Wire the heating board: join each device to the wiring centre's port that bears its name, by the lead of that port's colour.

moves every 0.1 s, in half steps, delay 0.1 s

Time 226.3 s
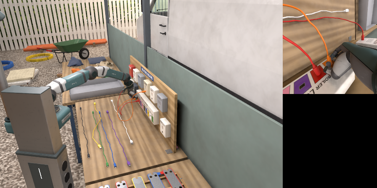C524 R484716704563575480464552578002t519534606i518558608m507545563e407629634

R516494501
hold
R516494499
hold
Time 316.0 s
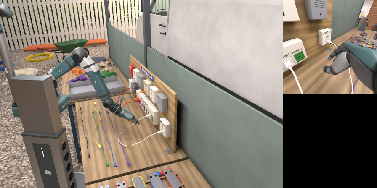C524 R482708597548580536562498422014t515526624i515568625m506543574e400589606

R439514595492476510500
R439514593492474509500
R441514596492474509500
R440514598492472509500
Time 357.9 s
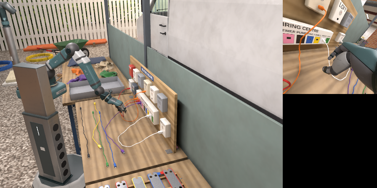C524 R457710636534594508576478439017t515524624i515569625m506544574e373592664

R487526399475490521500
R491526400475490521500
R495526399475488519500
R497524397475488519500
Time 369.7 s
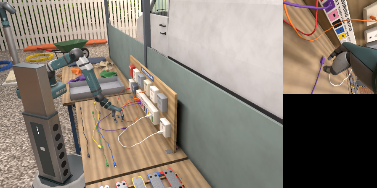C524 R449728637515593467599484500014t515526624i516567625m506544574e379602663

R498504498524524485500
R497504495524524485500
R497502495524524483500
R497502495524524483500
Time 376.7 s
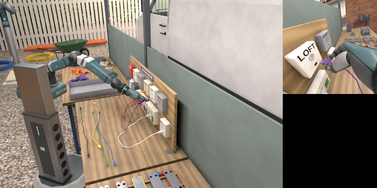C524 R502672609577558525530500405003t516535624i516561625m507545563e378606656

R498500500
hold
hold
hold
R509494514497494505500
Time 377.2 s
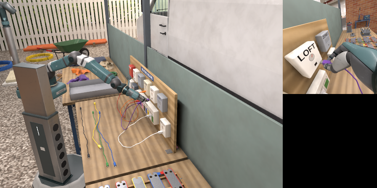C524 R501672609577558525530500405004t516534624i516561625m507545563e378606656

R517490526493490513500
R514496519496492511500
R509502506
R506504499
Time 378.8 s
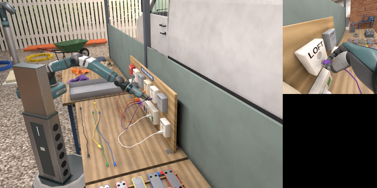C524 R506672613572564527536499407002t515535624i516561625m507545563e381609658

R502500502t502512496i502487495
R498500500t501504499i501496499
R498500500498500500500t500499500i500501500
Rt500497500i500503500
hold
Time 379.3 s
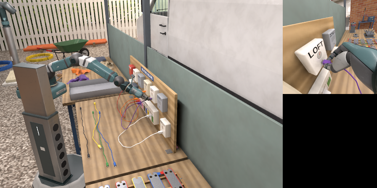C524 R506672613572564527536499407004t516535624i516562625m507545563e381609658

hold
R490502498
R477502493500502500500t500497500i500499500m500499504
R471502492m500499505
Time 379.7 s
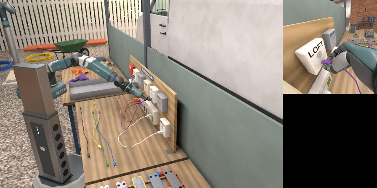C524 R505672613572564527536498407007t515532624i516564625m507545563e380607658

R473504494500502500500i500500501m500499506
R484504499
Rt500499500
Rm500500502
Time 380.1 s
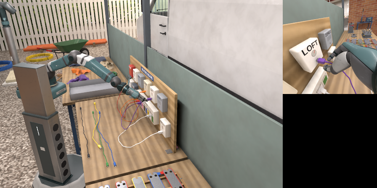C524 R500673611573564526535498406009t515530624i516564626m507544569e378604657

Rm500500502
Rt500504501i500494500m500500505
R500498498
R503498497t500504500i500493499
Rt500506500i501493500
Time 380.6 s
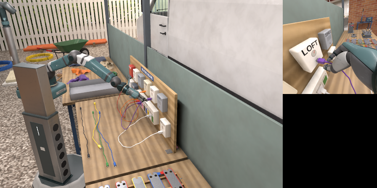C524 R500673611573564525534498406004t515532625i516560626m507543574e378604657

Rt500506500i501494500
Rt500505500i501495500
Rt500505500i501496500
Rt500506498i501492498
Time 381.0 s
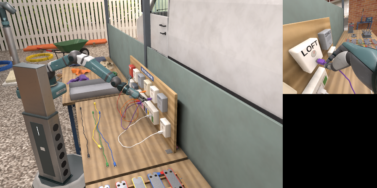C524 R501673611573564525534498406000t515537625i516555626m507544574e378604657

Rt501515495i502484494m500500497
R506500501t502523490i504475489
R511500504t503525490i505475489m500500497
R517500508m500500497
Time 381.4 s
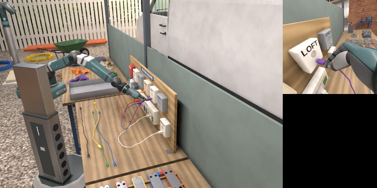C524 R501673611572564526534498406000t515538625i516553626m507544572e378605657

R520500510500498500500m500500497
R522500513m500500497
R523502515500498500500m500500497
R523502515m500500497
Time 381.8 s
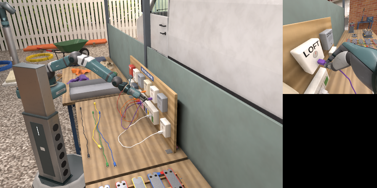C524 R503672611572564526535499406000t515537625i516553626m507544568e379607657

R527504516
R527504518500498500500t505524490m500500497
hold
R523512515t507519493i503481492m500501498
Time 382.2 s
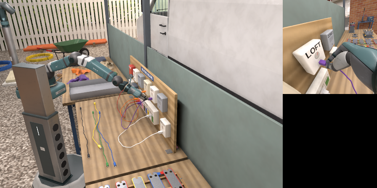C524 R504671612572564527535499406000t509538624i516552626m507544565e380607657

R521514515t507513496i503486495
R510512508t506508498i501491497m500500502
R503510503498500500500
R498508500m500499504
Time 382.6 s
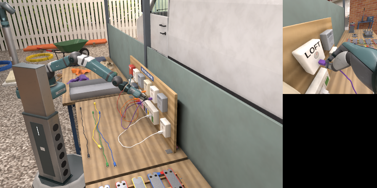C524 R503672612572564526535499406000t511538624i517552626m507544565e380607657

R496508501500500500500
R496508501
Rm500500502
R498506502
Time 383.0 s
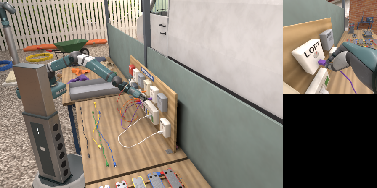C524 R503672612573564526535498406000t512537625i516552626m507543568e379606657

hold
hold
Rt503508498i501494498m500500501
R496504501t503501499i500503500m500500503
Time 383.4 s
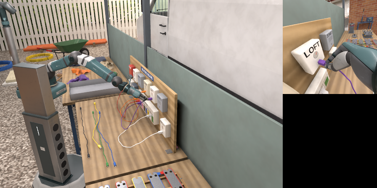C524 R503672611573564526535498406000t512537625i517552626m507543569e379606657

Rt503493500i499513501m500500504
R496500501t502490499i498516500m500500504
R489484502500500500500t501489500i498518499
R479468502500502500500t500494500i499508499
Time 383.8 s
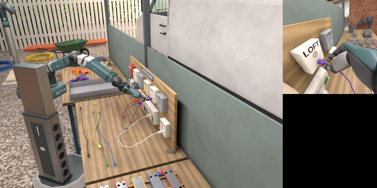C524 R502671611573564526535498406011t515528624i515565626m507543574e378604657

R457462511
R439470526
R433500547502498502500i500499500
R434534562501496504500
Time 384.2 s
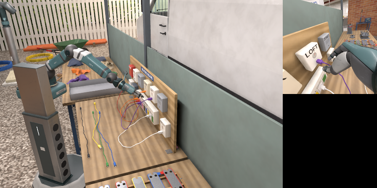C524 R492665615573564525534499406015t515526625i515568626m507543574e373594659

R440554569503494505500
R446560572505494507500
R447560575505492507500
R449560575505492507500
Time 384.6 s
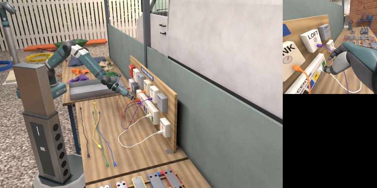C524 R479677629569566530538502407015t515526625i515568626m507543574e368586664

R451558575504492509500
R451558575504492509500
R451556577503490507500
R451556577503490507500
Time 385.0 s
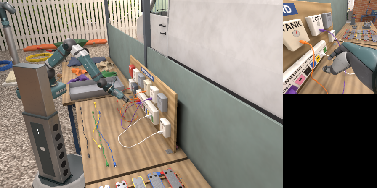C524 R468689645564568535543507410015t515526625i515568626m507543574e368584668

R450554579503490507500
R450554579503490507500
R450552579503488507500
R450552581503488507500
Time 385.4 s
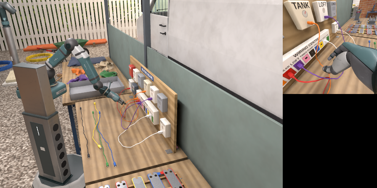C524 R457701661558570541549510413015t515526625i515568626m507543574e370585673

R448550581503488507500
R448550581501486504500
R448548581502486502500
R446548581502484502500
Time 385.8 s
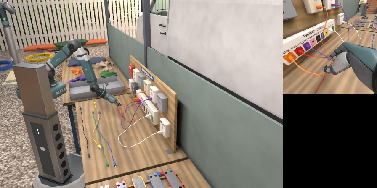C524 R444713680551572548558513419015t515526625i515568626m507543574e375589680

R446546581500484500500
R444548582500482500500
R444546580500482500500
R448542573502484500500
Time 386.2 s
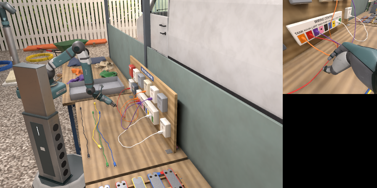C524 R433721694545572553566513426015t515526625i515568626m507543574e379593686

R468526546502490500500
R488510518
hold
R500500502
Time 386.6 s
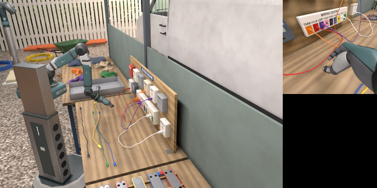C524 R427726702542572555570513430015t515526625i515568626m507543574e382598691

hold
hold
B500500504
B500500516
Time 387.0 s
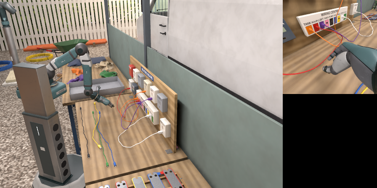C524 R427726702542572556570514430015t515526625i515568626m507543574e382598691

B500500533
R500500502 B500500550
R500500502 B500500562
B500500568
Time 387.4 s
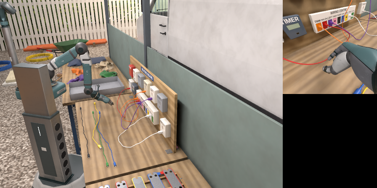C524 R423726719534572561579514440015t515526625i515568626m507543574e379598702

B500500568
B500500563
B500500553
B500500538
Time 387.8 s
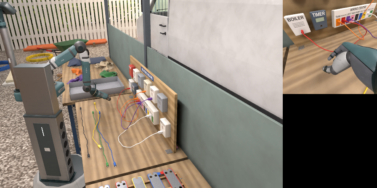C524 R414726738523572566588514454015t515526625i515568626m507543574e374598713

B500500521
B497500508
R500500498 B489500507
B477500514
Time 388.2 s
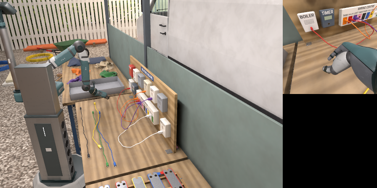C524 R410726744519572567590514459015t515526625i515568626m507543574e371598718

B465499524
R498498498 B454499532
B446498537
R500500500 B440498541
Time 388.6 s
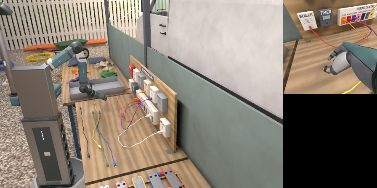C524 R404726736514572568593513466015t515526625i515568626m507543574e368598709

B436497544
B433497545
B434497544
B437498542
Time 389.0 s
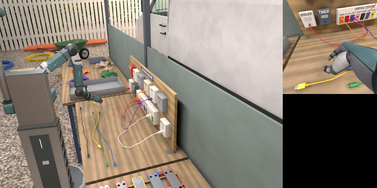C524 R395726721505572569597514479015t515526625i515568626m507543574e363599690

R500500502 B443498539
B451498534
R500500502 B460499527
B471499518
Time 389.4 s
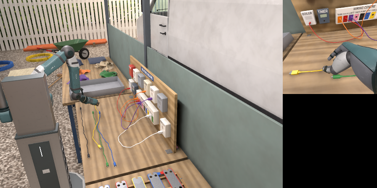C524 R389726707497572570599514490015t515526625i515568626m507543574e361598670

B483499511
R502500502
hold
hold
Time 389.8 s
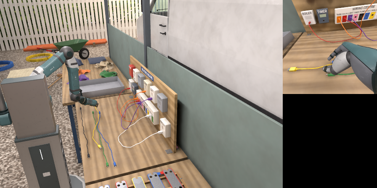C524 R389726704496572569599514492015t515526625i515568626m507543574e361598667

R500500498
hold
hold
R498502526502496500500 B500500500
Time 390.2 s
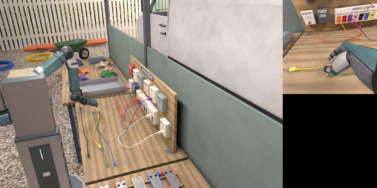C524 R389726704496572569599514492015t515526625i515568626m507543574e361598667

R493504554504492499500
R479514571507486495500
R465522576512484492500
R461516580516484491500
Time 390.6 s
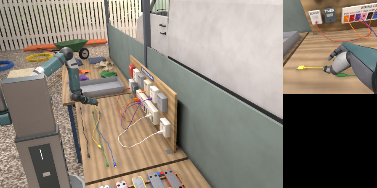C524 R386728716492569572599512500015t515526625i515568626m507543574e359601671

R462506580521486490500
R468504573521488490500
R476510562521490490500
R486522544516494493500
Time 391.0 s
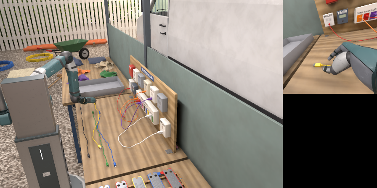C524 R378730733489558581599503511015t515526625i515568626m507543574e353613683

R492530529511496496500
R495522513505498497500
hold
hold
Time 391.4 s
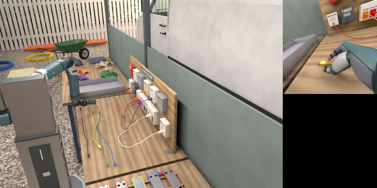C524 R377734737489555583599500513015t515526625i515568626m507543574e353620685

hold
hold
R510506521
R520512541500498500500
R518520543
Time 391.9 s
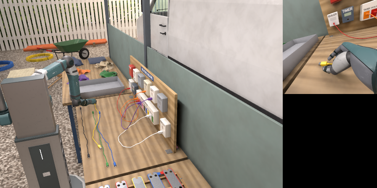C524 R379735741489555583599500514015t515526625i515568626m507543574e353621686

R512524531
R506526518
R504526511500500500500
R501518504
